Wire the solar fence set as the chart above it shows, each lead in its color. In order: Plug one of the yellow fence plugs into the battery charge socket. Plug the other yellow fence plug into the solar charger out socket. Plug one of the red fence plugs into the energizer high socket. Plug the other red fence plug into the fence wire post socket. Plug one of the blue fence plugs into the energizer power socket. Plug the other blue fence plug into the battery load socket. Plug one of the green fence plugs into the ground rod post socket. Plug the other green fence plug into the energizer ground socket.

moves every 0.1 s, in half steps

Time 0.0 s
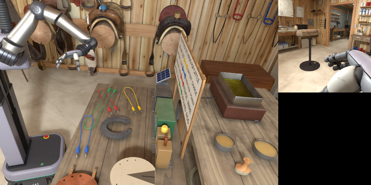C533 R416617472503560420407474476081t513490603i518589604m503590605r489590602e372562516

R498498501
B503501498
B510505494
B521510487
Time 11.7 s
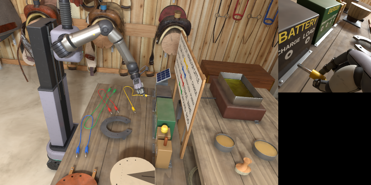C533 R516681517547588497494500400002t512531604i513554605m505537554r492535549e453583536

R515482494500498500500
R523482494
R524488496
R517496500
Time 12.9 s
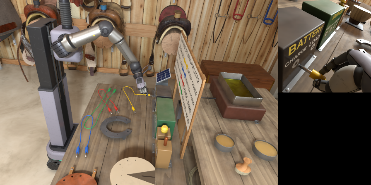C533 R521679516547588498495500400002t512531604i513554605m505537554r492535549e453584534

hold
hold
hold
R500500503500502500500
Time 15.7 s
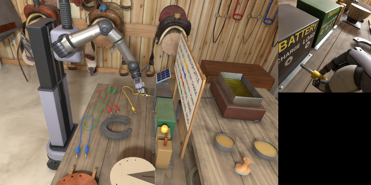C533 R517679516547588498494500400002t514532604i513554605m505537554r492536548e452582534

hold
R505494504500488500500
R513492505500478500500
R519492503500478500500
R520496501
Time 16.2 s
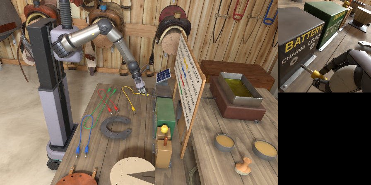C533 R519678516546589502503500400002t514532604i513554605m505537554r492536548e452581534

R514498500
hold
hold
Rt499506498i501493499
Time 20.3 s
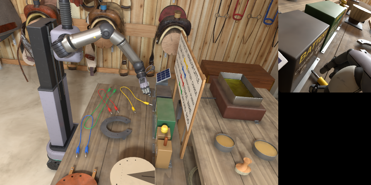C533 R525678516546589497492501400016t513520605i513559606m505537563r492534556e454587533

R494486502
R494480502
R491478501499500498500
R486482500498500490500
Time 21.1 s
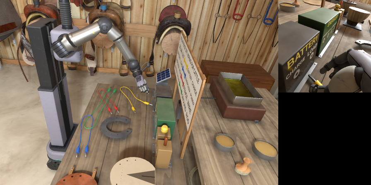C533 R521673516560580495492500400016t513520605i513559606m505537563r492534556e451581538

R470494499497498461500e494494509
R473494500498500462500e500500497
R471494501498498462500e505504489
R472494502498498462500e507510493
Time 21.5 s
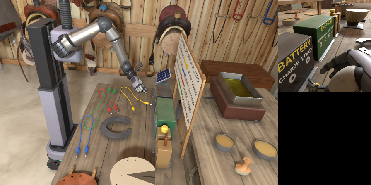C533 R517672516576565495493500400016t513520605i513559606m505537563r492534556e450580539

R474494501498498462500e510514490
R481496501498500472500e508514494
hold
hold
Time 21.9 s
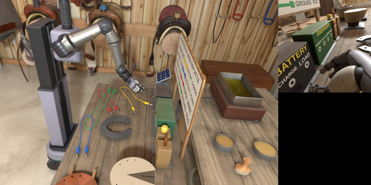C533 R514671516586550495494500400016t513520605i513559606m505537563r492534556e452582538

hold
R497496502502504503500
R494494502506508508500
R490496500508518519500
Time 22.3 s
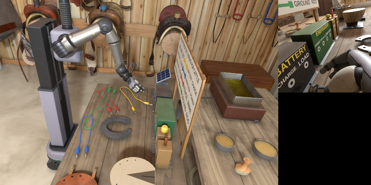C533 R513671516585552494492501400016t513520605i513559606m505537563r492534556e451581537

R488502501511526529500
R490512500509532538500
R493520500508536539500
R494530499506536537500
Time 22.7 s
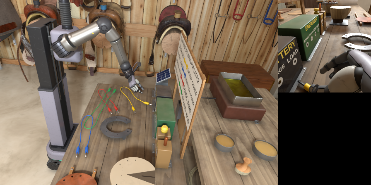C533 R511673515572567483475503403016t513520605i513559606m505537563r492534556e451580535

R499534498506536533500
R502538496504528524500
R505534494503520515500
R505524497
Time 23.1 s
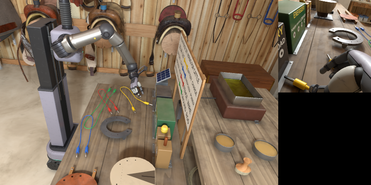C533 R511679514556578473457500410016t513520605i513559606m505537563r492534556e455588532

hold
hold
R498498501
hold
R500498500
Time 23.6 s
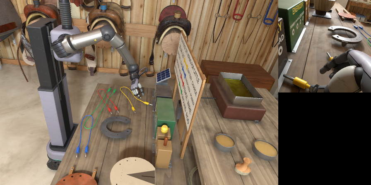C533 R512681514555579473456500410016t513520605i513559606m505537563r492534556e456589531

R505506497
R511514495
R519524492
R525528490501498502500
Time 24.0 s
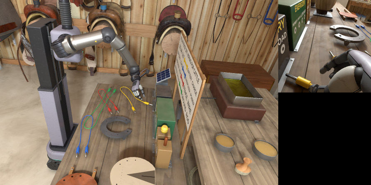C533 R514684512555579473456500410016t513520605i513559606m505537563r492534556e457592531

R528530488
R527530486501496502500
R522528490
R514524492
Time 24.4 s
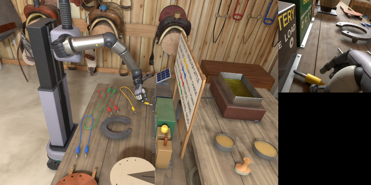C533 R519689510555580474458500409016t513520605i513559606m505537563r492534556e458598530

R508518497
R503512498
R500506500
hold
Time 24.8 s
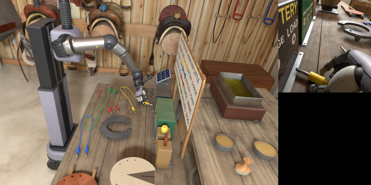C533 R520691510555579474458500409016t513520605i513559606m505537563r492534556e459601530

hold
Rt499499500
hold
Rt499506500i500495500
hold
Ri500494500
Rt499506500i500494500
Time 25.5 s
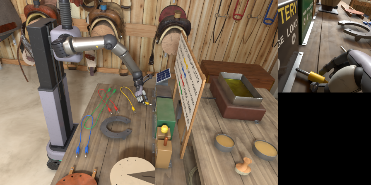C533 R520691510555579474458500409009t514524605i513555606m505537563r492534556e459601530

R500500503t499505500i500494500
Rt499506500i500493500
Rt499502499i500496499
Rt500508497i502491497m500500499r500500499
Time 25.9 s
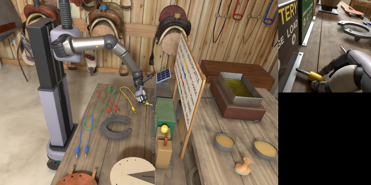C533 R520691510555579474458500409005t513527605i513551607m505537563r492534556e459601530

Rt501513495i503486494m500500497r500500497
Rt501517494i503483493
R498498501m500500497
R497484502t500512496i501489496m500500497r500500498
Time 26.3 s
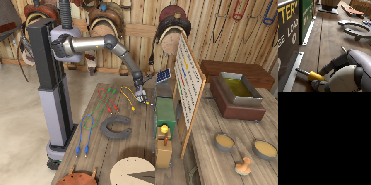C533 R520691510555579474458500409003t514528605i513550605m505537560r492534553e459602530

R495468503500498500500t500507498i501493498r500500498
R490448507498490501500t500508498m500500497r500500498
R484438511498480501500r500500498
R480436517500468500500m500500498r500500498
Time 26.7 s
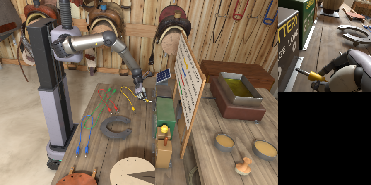C533 R519685511556580477462499407004t513527605i513550606m505537557r492534551e457594529

R479446519502462499500t501508498m500500498r500501498
R484462519502458499500
R491480519500460497500m500500498
R502496513499468498500m500500499r500501499
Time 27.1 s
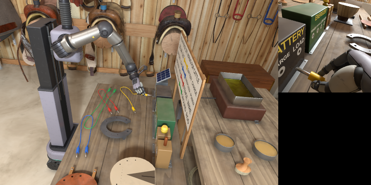C533 R516677514560579491485500401004t513528605i513550606m505537555r492535549e453583529

R510508510499478498500
hold
hold
R501500502
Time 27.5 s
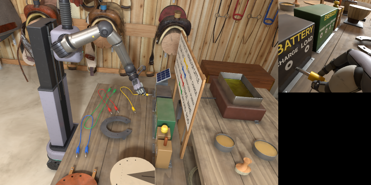C533 R517679516561579497495500400004t513528605i513550606m505537554r492536548e453583529

hold
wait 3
R501502502500504500500
R505506504500506500500
R510504503500506500500t502508498
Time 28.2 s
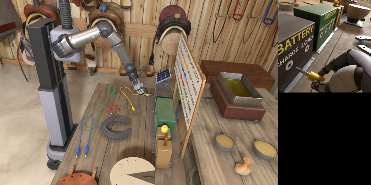C533 R518679516561579496493500400004t513528605i513550606m505537554r492536548e453584529

R511500502
R513498501
R514496500
R516496501
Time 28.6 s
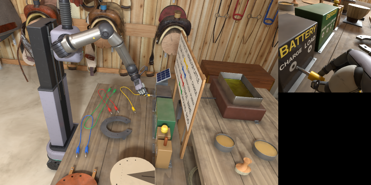C533 R520680516561579495491500400004t514528605i513550606m505537554r492536548e454586529

R514494500
R513492501
R507488500e499498506
R507490500
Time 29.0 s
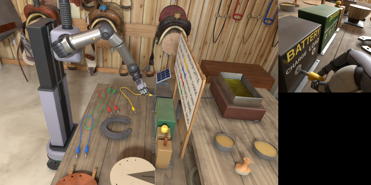C533 R523679516561579495491500400004t514528605i513550606m505537554r492536548e454586529

R507492500
R506496501
hold
hold
